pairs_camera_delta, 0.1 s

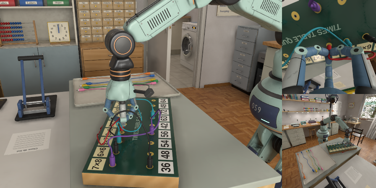R -61 92 752, -1 93 37, -76 23 -60, 3, tips 0 -10 131, 9 5 131, -8 4 131. Base. Camera 436, 0 -93 -37

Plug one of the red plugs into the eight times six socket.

position x=+0 y=+4 z=+1 rotation rx=+0.1 ry=+0.0 rz=-0.1 grip=-3 thumb thumb_x=+0 thumb_y=+9 thumb_z=-6 index index_x=-13 index_y=-7 index_z=-11 middle middle_x=+14 middle_y=-7 middle_z=-11
